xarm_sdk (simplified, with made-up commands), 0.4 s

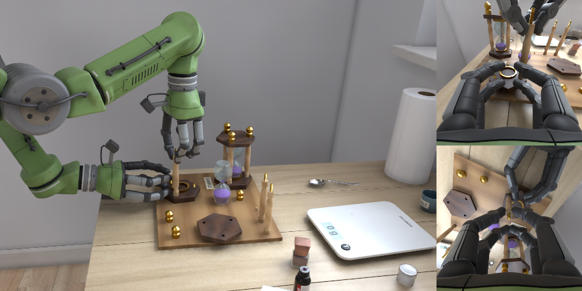R 479 68 126, 0 0 -100, -42 91 0, 7, tips 18 -12 146, 18 11 147, -18 5 145, -18 -5 145. L 438 85 49, 98 11 -16, 11 -99 1, 13, tips 18 15 146, 18 -15 146, -18 -15 147, -18 15 147. Base. Camera 414 -733 506, 16 90 -41, 99 -16 4
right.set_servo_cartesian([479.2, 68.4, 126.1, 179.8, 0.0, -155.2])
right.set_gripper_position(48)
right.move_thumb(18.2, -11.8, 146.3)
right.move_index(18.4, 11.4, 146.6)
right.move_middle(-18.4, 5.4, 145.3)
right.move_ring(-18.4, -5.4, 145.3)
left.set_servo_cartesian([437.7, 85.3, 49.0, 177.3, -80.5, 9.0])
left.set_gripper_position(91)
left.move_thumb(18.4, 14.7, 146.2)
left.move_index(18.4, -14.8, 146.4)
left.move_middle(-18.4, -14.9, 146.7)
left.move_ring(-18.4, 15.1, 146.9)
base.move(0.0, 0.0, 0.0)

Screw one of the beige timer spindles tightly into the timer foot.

right.set_servo_cartesian([479.6, 54.0, 125.9, 179.8, 0.0, -205.9])
right.set_gripper_position(0)
right.move_thumb(18.3, -0.4, 141.4)
right.move_index(18.4, -6.2, 138.8)
right.move_middle(-18.4, -8.3, 137.9)
right.move_ring(-18.4, 8.4, 137.9)
left.set_servo_cartesian([435.7, 88.9, 39.4, 178.0, -79.4, 8.4])
left.set_gripper_position(94)
left.move_index(18.4, -15.4, 147.1)
left.move_middle(-18.4, -17.3, 147.6)
left.move_ring(-18.4, 16.7, 146.5)
base.move(0.0, -0.1, 0.0)
